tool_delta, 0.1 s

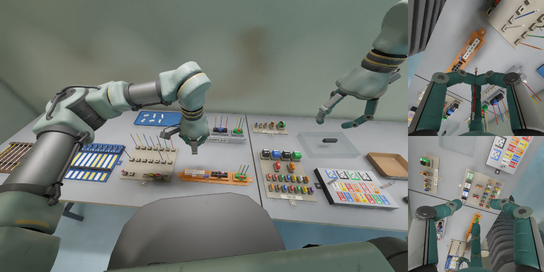R 390 283 327, 0 100 0, -28 0 -96, 58, tips 0 -37 146, 32 19 147, -32 18 147. L -32 398 305, 0 100 0, -89 -1 45, 0, tips 0 6 132, 7 -3 132, -7 -3 132. Base. Camera 571, 0 74 67, 100 0 0

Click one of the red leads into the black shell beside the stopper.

R500500500t500500500i500500500m500499499 L484447528500500500521t500481482i475513471m525514470 B500500500
